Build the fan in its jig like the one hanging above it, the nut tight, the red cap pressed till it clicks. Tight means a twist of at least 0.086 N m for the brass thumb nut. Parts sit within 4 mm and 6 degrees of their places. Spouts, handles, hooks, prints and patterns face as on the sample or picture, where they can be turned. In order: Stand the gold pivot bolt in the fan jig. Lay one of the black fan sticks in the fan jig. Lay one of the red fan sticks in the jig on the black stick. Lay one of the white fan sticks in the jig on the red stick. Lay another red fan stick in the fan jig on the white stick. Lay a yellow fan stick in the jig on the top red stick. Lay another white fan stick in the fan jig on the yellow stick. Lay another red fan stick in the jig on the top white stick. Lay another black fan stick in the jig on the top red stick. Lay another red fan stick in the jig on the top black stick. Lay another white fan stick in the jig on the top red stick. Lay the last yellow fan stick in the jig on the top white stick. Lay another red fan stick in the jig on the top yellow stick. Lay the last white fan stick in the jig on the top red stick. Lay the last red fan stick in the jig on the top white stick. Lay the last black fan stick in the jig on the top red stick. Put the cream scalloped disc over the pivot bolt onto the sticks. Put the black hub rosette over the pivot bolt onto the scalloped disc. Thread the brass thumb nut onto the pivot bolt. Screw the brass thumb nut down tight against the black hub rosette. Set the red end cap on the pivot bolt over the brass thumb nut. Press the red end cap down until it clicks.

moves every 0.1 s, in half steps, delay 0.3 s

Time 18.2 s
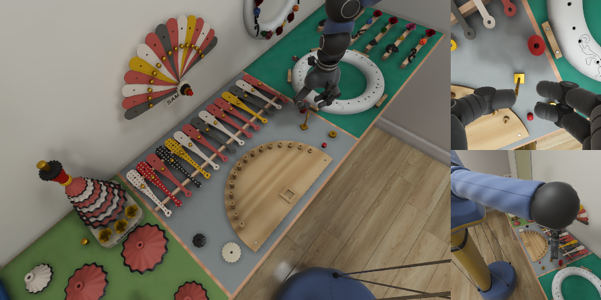C559 R563679397500600500597500526023t500476659i515522660m485522660e646523405

hold
R497500489e499514499
R493508482500498500500e499524499
R492526477e496538499
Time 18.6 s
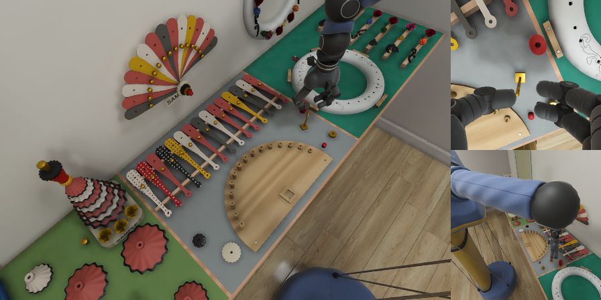C559 R563678396500600500597500526023t500476659i515522660m485522660e646522405

R492544480501496499500e494556497
R494564486501494499500e493566496
R497574494501494501500
R499576496501496501500
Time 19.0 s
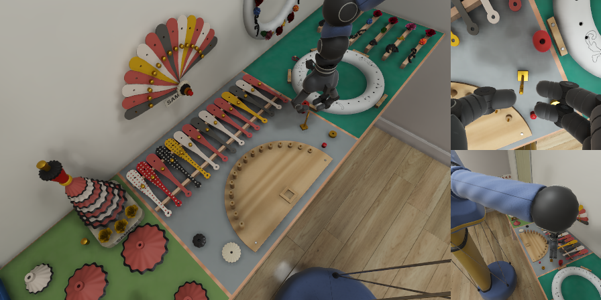C559 R561681394500600500596500527023t500476659i515522660m485522660e645526405

R500564497501496501500
R501546499
R500526497
R501512496
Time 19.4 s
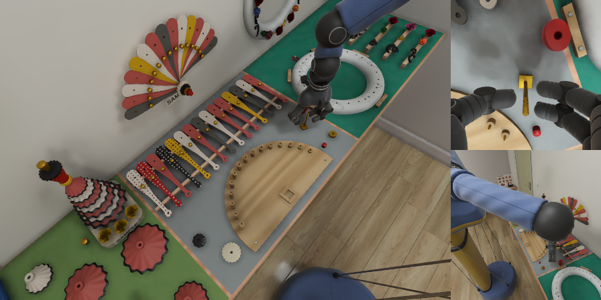C559 R560696392500600500595500531023t500476659i515522660m485522660e642538404

hold
R501496499
hold
hold
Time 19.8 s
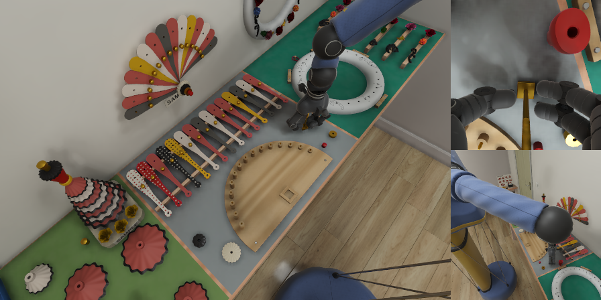C559 R560704392500600500595500532023t500476659i515522660m485522660e639543404

hold
R499502499
R497506500
R497508500
R500508500
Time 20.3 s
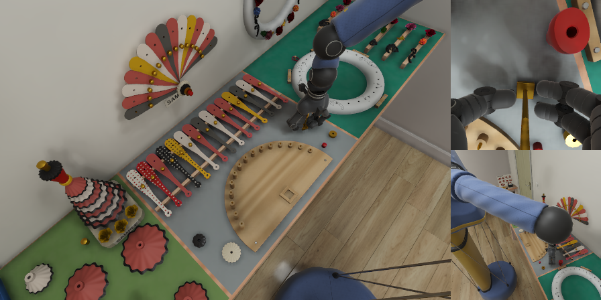C559 R561704392500600500595500532023t500476659i515522660m485522660e640543404

hold
R501500496
hold
R500498497
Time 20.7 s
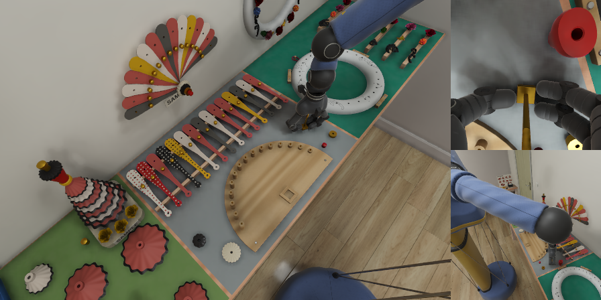C559 R560706393500600500595500532023t500476659i515522660m485522660e639544404

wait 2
Rt500505500i500495500m500495500
hold
Rt500505500i500495500m500495500
Rt500500499i500499499m500500499
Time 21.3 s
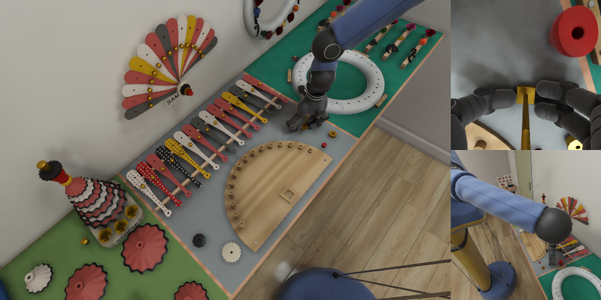C559 R560706392500600500595500532023t500477659i515522660m485522660e639544403

Rt500502498i500498498m500498498
hold
Rt500503499i500498499m500497499
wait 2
R500484497
R500466497
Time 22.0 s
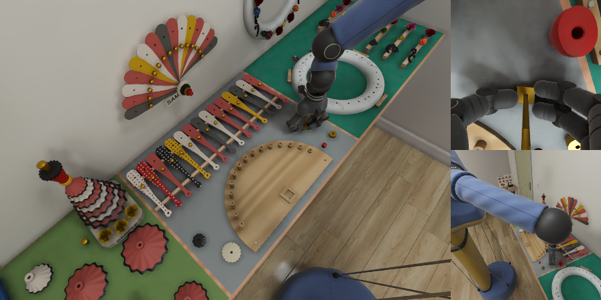C559 R560706392500600500595500532017t500479658i515519660m485519660e639544403

R500440497t500504498i500496499m500496499
R500420494e518456504
R494410483499498499500e516454504
R490412465500494497500
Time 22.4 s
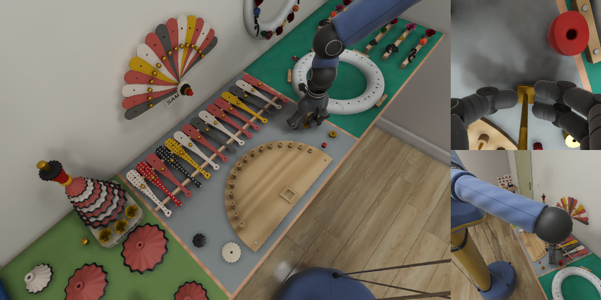C559 R560702392500600500595500532017t500479659i515519660m485519660e640543404

R482438433501490499500
R475468404500484500500
R470488387499480499500e446512505
R470496384499480499500e435514505
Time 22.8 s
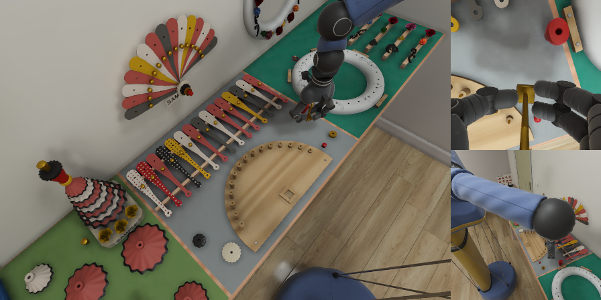C559 R559685388500600501594500534017t500479659i515519660m485519660e644534404

R468498382500480500500e431518504
R471498382500480500500
R472498384499480499500
R472498384499482499500
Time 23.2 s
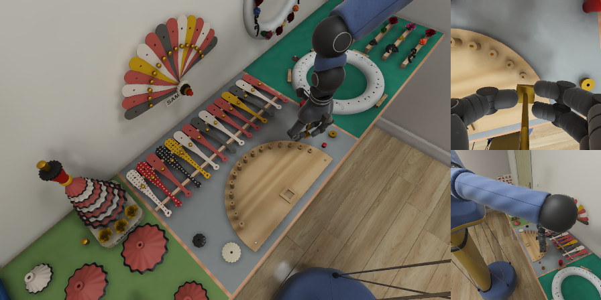C559 R553683365500600501588500547017t500479659i515519660m485519660e635535405

R471498382500482500500e408528492
R471500385500480500500e402530487
R474512391497482500500e407536480
R478530404497484500500
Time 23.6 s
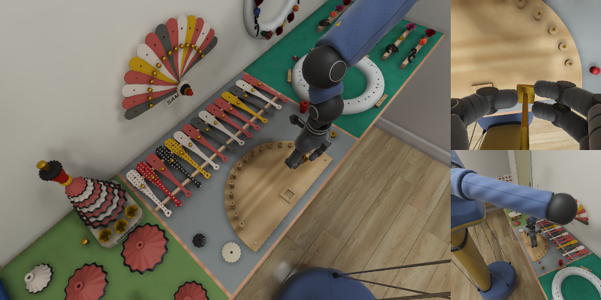C559 R547683341500600501581499558017t500479659i515519660m485519660e617540405

R483552432500488500500
R492566460500494500500
R497560483
R500540494
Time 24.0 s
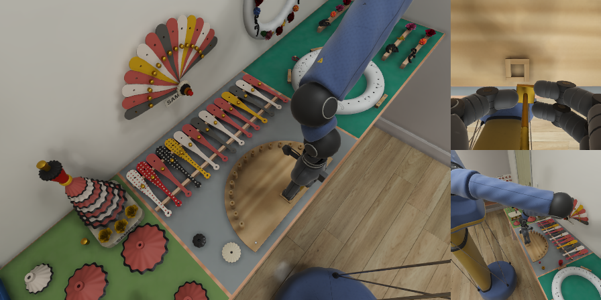C559 R541687320500600500573500568017t500479659i515519660m485519660e596548401

R501518499
hold
hold
hold
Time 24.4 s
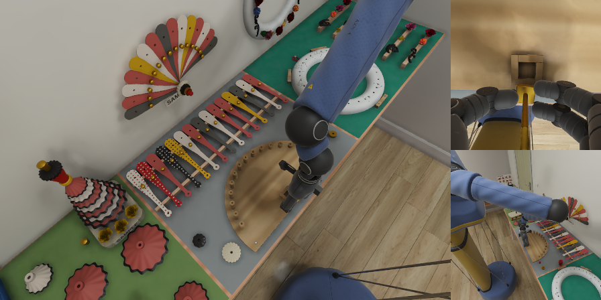C559 R541699317501600500572500569017t500479659i515519660m485519661e591558398

R491500506501496501500
R483504514
R480504520500496503500
R482504518500496503500
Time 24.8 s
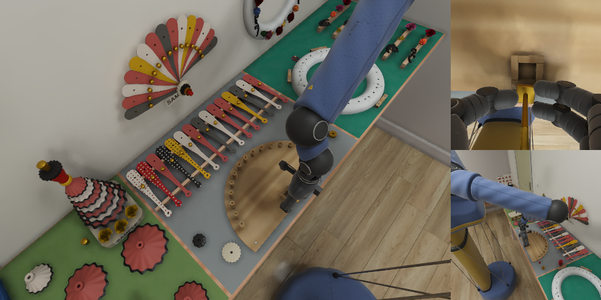C559 R541699317500600500572500569017t500479659i515519660m485519661e592559398

R487502513500496503500
R493500504
R497502500
R500506497
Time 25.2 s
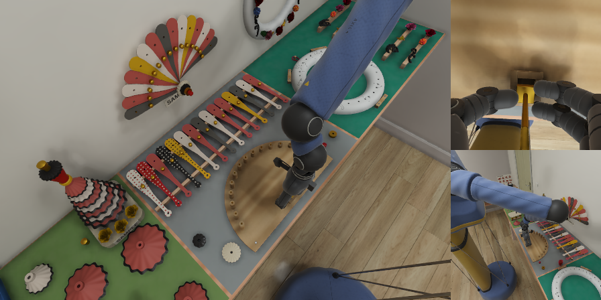C559 R537700322498600500570501572017t500479659i515519660m485519661e593558398

R500506497
R500504497
R500502497
R500502497
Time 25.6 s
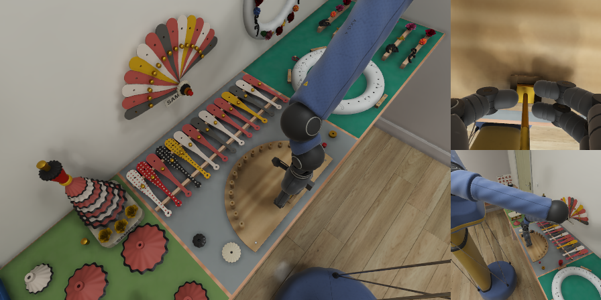C559 R536702322498600500569501572017t500479659i515519660m485519661e593559398

R500502497
hold
R500498497
hold
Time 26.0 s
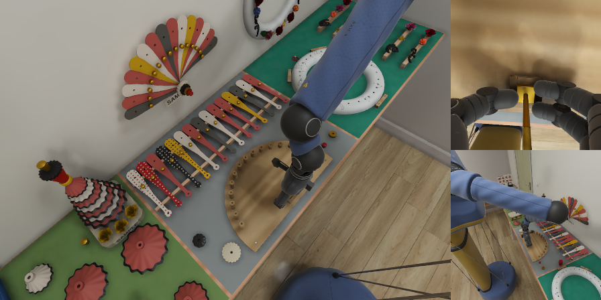C559 R536702322498600500569501572017t500479659i515519660m485519661e593559398

Rt500503498i500497499
Rt500501499i500499499m500499499
Rt500499500i500501500m500501500
Rt500498500i500502500m500503500
Rt500496500i500504500m500504500
Rt500490500i500510500m500510500
Rt500490501i500510500m500510500
hold
